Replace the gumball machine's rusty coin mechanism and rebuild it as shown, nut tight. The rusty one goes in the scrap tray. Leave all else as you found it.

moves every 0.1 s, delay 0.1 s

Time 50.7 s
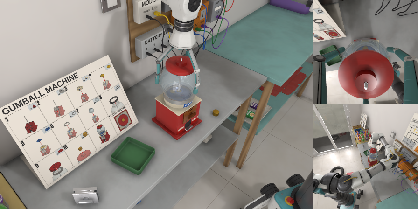C543 R521647441500600500599500514145t500423699i569540699m431540699e586577503

Rt500508502i489494503m512493503
Rt500517502i478487503m524486503
Rt500524502i469482502m532481502
Rm531482502
Rm531482502
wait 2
R501492499
R501485499
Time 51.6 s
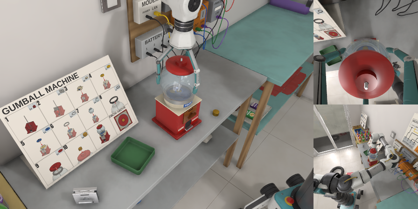C543 R521647441500600500599500514142t500424699i568539700m432539699e586577503

R501479499
R502475499e500489498
R503466499
R502457499
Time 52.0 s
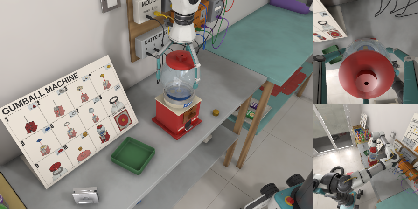C543 R521640441500600500599500514142t500424699i568539700m432540699e586575502

R502449499
R502445499
R502443499i469484502
R503443500
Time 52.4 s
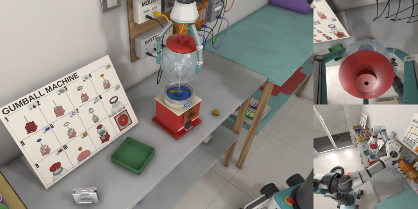C543 R521623441500600499599500514142t500424699i568539700m432540699e585569501

R509447506
R517454514
R529471526
R538489536
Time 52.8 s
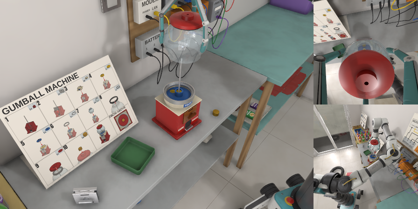C543 R524605444500600500599500514142t500424699i567539700m431539699e586563500

R543506542m531483502e535516545
R543516542e538518544
R542524538
R540530535
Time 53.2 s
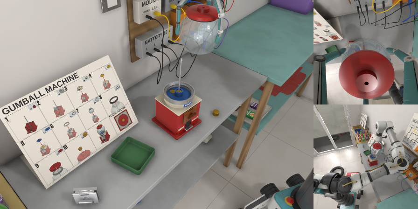C543 R538608460499600500599501514142t500425699i567540700m432540699e598567514

R538533534
R537535534
R537535534
R537535534
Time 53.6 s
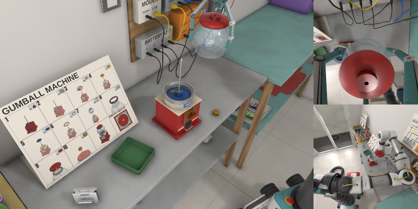C543 R552621473499600500599501514142t500425699i567540700m432540699e612576527

R537535533
R537534533
R536535534
R536534534m532484502
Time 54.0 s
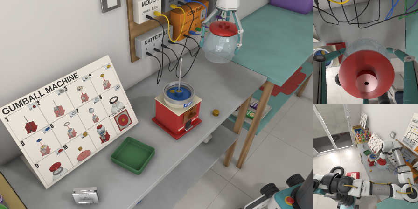C543 R565635485500600500599501514142t500425699i567540700m432540699e630585537

R537535534e557523511
R537535534e556522507
R537535534e558521504
R536535534e558518501
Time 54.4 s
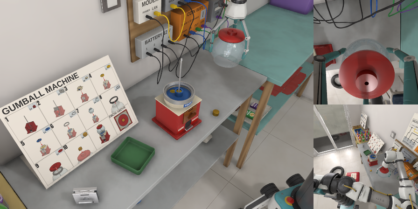C543 R579650500500600500599500514142t500425699i568540700m432540699e656595542

R537535533e558515498
R536535533e555513495
R533535531e549512493
R528535526e540511492
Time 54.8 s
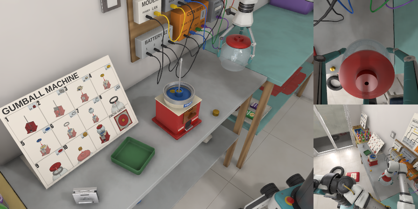C543 R590662511500600499599500514142t500425699i568540700m432540699e671599541

R520535517e528507494
R512534509i469485502m531483502e516505496
R505531503e505504498
R501526500e500505499
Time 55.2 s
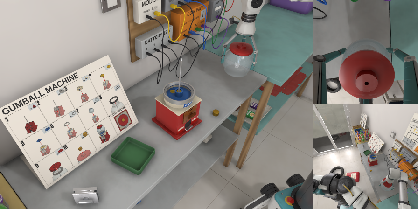C543 R597676517500600499599500514142t500425699i567540700m432540699e683602539

R500516499
hold
hold
R501497499
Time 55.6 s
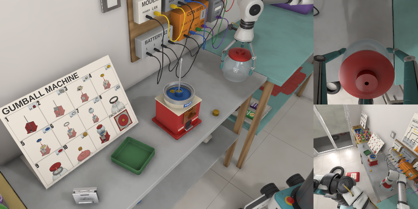C543 R597682517500600500599500514142t500425699i567540700m432540699e684603539

hold
hold
hold
R500497499
R499497499
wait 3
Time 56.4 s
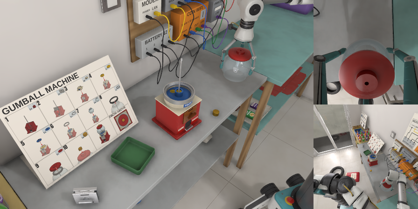C543 R596682518500600500599500514142t500425699i567540700m432540699e683603539

R500504499
R499509499
R499511499
R500508499
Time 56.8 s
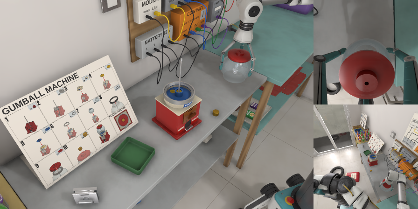C543 R596685518500600499599500514142t500425699i567540700m432540699e683603539

hold
R501500499
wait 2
R501500499t500511501i485492502m516492502
Rt500501500i500500501m500500501
Rt500499500i501501500m499500500
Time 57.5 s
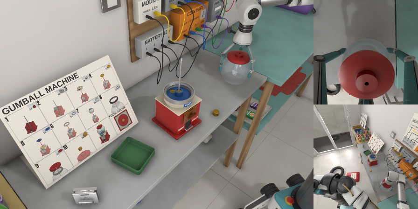C543 R596686518500600500599500514146t500424699i569541700m430541699e683603539

Rt500499500i501501500m499501500
Rt500498500i501501500m499501500
Rt500498500i502501500m498501500
R500499499t500490500i506503500m494503500
Rt500492500i505502500m496502500
Ri502500500m499500500
hold
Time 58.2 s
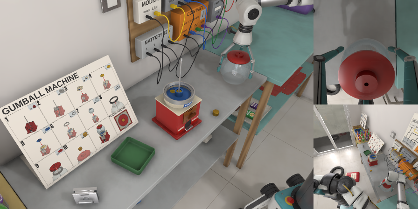C543 R596687518500600500599500514161t500414699i575544700m424544699e683603539

hold
hold
R500487499t500498500i502501499m498501500e500500500
R500474499i502501499e501499500
R500460499i502501500e500498500
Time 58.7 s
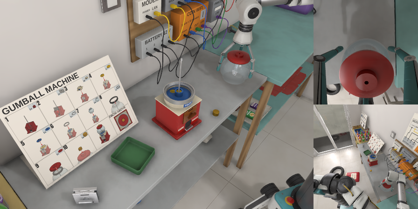C543 R596684518500600500599500514163t500412699i575544699m424544699e683603539

R501453498e499495501
R499449497e494494502
R496451494500499499500t500504500i497498500m503498500e489492504
R491458489501493499500t500505501i495497501m505497501e481486506
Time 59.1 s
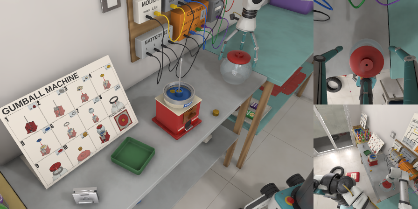C543 R596668517500600500599501514164t500411699i577544699m424544699e683602539

R485467483502487499500t500512502i486492503m514492503e474477508
R480475477503482499500t500503501i497498501m503498501
R477480473503479499500t500497499i503502499m497502499
R475481471503478499500
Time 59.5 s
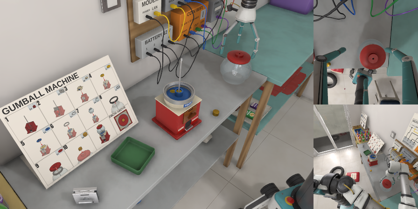C543 R590656511500600502595499530145t500420701i568539701m432539701e674595541

R475481471503478499500
R475481471503479499500
R475482471503479499500
R476482471503479499500
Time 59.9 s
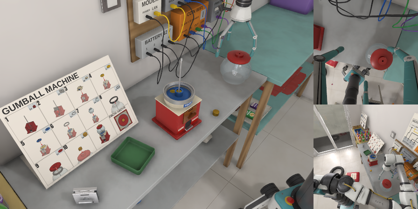C543 R581650502501600506584496555156t500415699i573542700m427542700e658590542

R475481471503478499500
R476481471503478499500
R476481471503479499500
R476481471503479499500
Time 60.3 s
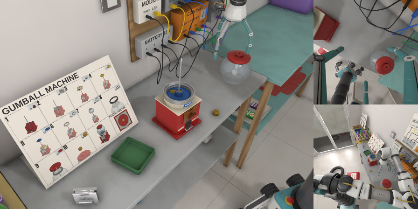C543 R570643490500599511563492578156t500415699i573542700m427542700e637586539

R476481471503479499500
R476481471503478499500
R477481472503478499500
R477481472502479499500
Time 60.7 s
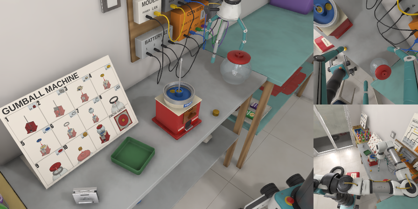C543 R561636480498599514539488591156t500415699i573542700m427542700e622582533

R477481472502479500500
R477481471503479500500
R477481472503478500500
R477481472503478499500e473483479
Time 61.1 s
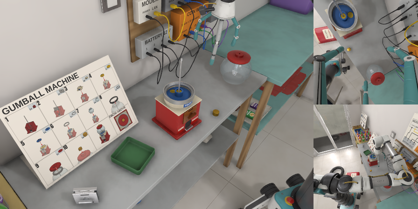C543 R553631471496599516517485597156t500415699i573542700m427542700e612580528

R477481472503479499500
R477481472503479500500
R477481472503479500500
R477481472503478500500
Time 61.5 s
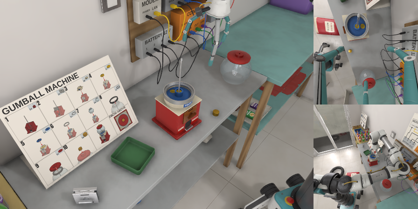C543 R543623460492598518486481597156t500415699i573542700m427542700e599573517

R477481472503478499500
R477481471503478499500
R477481472503479499500
R477481472503479500500
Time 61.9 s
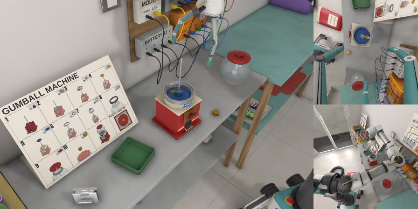C543 R533617450488597519460478589156t500415699i573542700m427542700e590568507

R477482473503479500500e486484477
R478484474503479500500e488484478
R481488476502481500500
R488500483501487500500
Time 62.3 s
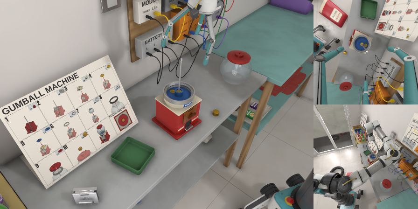C543 R526612442485597519440476576156t500415699i573542700m427542700e586564500

R494511491
R499512497
hold
hold
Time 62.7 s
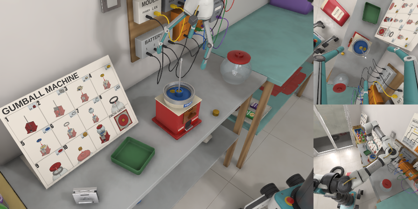C543 R523615438483597518434475571156t500415699i573542700m427542700e584564497

hold
hold
hold
R502499500
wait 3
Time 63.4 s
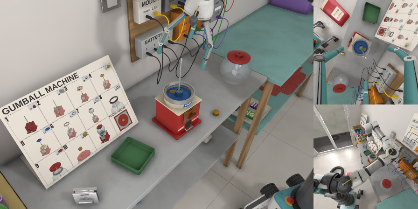C543 R523615439483597518434475571156t500415699i573542700m427542700e584564497

R502508499
R503519499
R503533500
R503540500
R502545500500499500500
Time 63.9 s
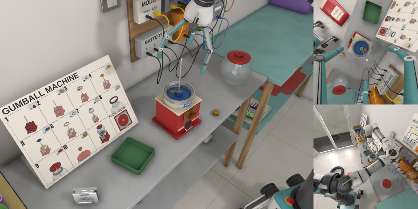C543 R523623439483597518434475571156t500415699i573542700m427542700e584568498

R502546499
R503546499
R503546499e500515503
R503545500
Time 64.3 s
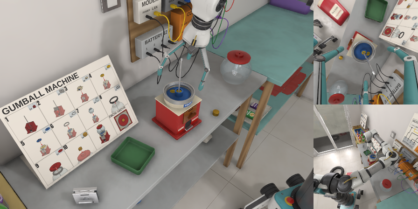C543 R524641439483597518434475571156t500415699i573542700m427542700e584575500

R503542500t500504500i498499500m502498500
R502535500t500506500i497498500m504497500
R502528500t500506500i497498500
R501522499t500505500i497498500m504498500
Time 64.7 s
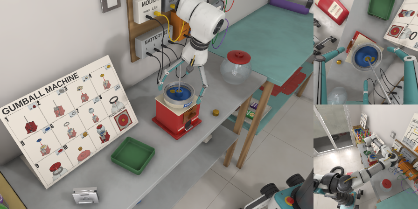C543 R524654439483597518434475571150t500419699i571541700m430540700e584578500

R502518499i497498500m504498500
R501511499i497498500
Rt500504501i496498501m504498501
Rt500501500i498499500m501500500
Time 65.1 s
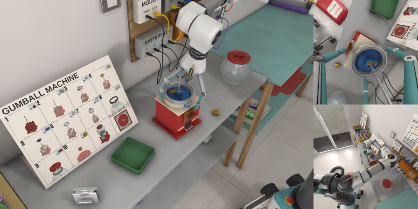C543 R524662439483597518434475571140t500424699i567539700m434538700e584581500

Rt500499500m499500500
hold
Rt500503500i499500500m502499500
Rt500509500i494497500m507496500
Rt500512500i491495500m510495500
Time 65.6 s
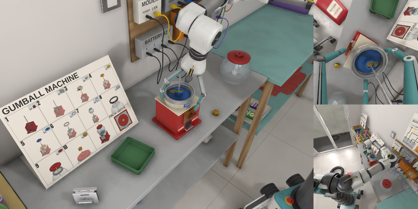C543 R524662439483597518434475571137t500425700i565538700m435537700e584581500

Rt500512500i491494500m510494500
Rt500512500i502502500m499501500
Rt500512500
Rt500512500
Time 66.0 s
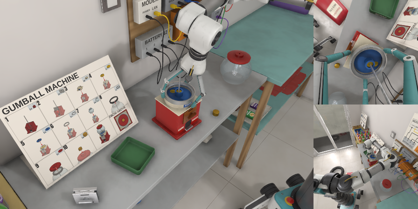C543 R524662439483597518434475571119t500444700i563535700m440534700e584581500

Rt500502500i492495501m508496501
Rt500510499i477486500m523487500
Rt500522496i463478498m537479497
Rt500530494i455477496m544477495
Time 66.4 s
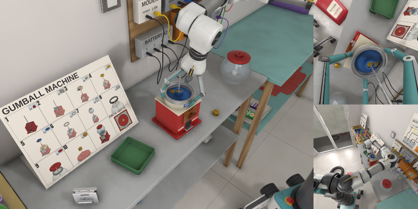C543 R524662439483597518434475571113t500449699i561534700m441532700e584581500

Rt500529495
Rt500527496i455477496m544478495
Rt500526496i455476496
R502498500500500500500
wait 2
R501493500
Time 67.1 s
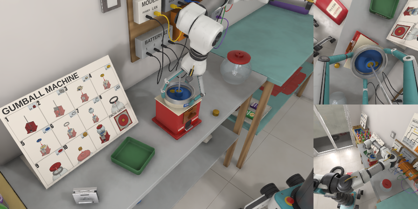C543 R524662439483597519434475570109t500453698i561534700m442532700e584581500

R501486499
R501476499
R502468499
R502459499
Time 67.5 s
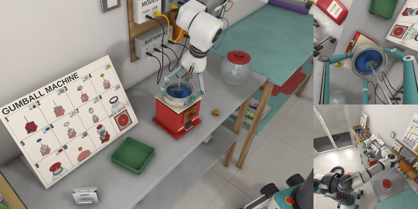C543 R524657439483597518434475571109t500453698i561534700m442531700e584579500

R502452499m545479495
R502449498e501480498
R502448498
R502448498
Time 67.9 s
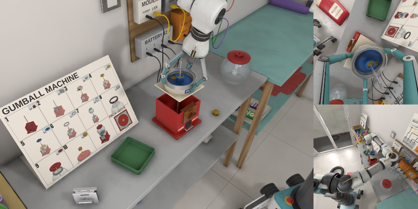C543 R524643439483597518434475571109t500453698i561534700m442532700e584575500

R502448499
R501448500
R502448499
R503449499
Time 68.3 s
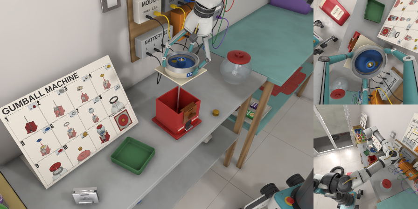C543 R524623439483597518434475571109t500453698i561534700m442532700e584566498

R505450501e503478496
R514461513t500525496i454477495m545480494e513479510
R526475525
R536492537
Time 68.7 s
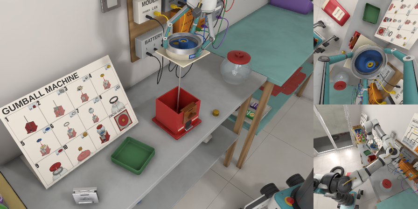C543 R526607441483597518434475570109t500453698i561534700m442532700e588559501

R540505542
R540518542
R537528538
R531539531
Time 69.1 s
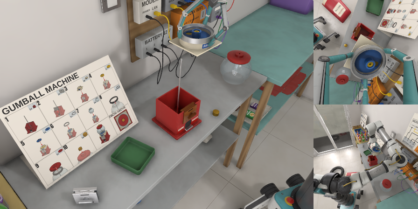C543 R538609455482597518434475570109t500453698i561534700m442532700e597564513

R526546525
R522551521
R521552520i454478496
R521553520
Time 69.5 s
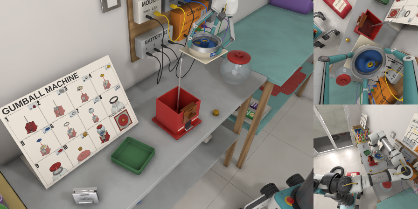C543 R548626465483597518434475570109t500453698i561534700m442532700e608574524

R521553520
R521553519
R521553519
R521553520
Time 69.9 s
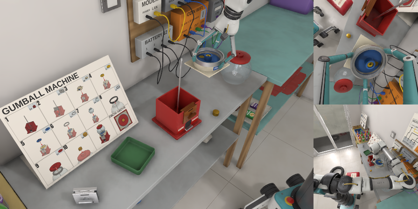C543 R556649474483597519434475571109t500453698i561534700m442532700e621583533

R520552520m546481495
R518550518501499500500
R515547515
R511543509
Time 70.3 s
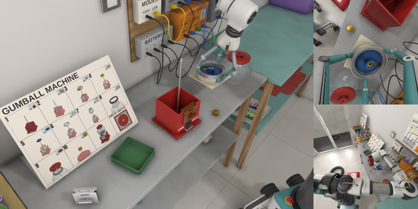C543 R562669481483597519433475570109t500453698i561534700m442532700e630586536

R507538504
R504532501
R502526500
R501515500
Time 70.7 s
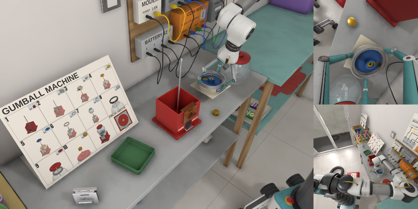C543 R564683483483597519433475570109t500453698i561534700m442532700e629587536

hold
R502499499
Rt500524497i454479496
R502498499500500501500
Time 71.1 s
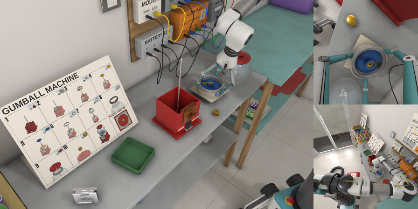C543 R564686484483597519433475570109t500453698i561534700m442532700e628587536

hold
hold
R501503498
R500509497499501500500
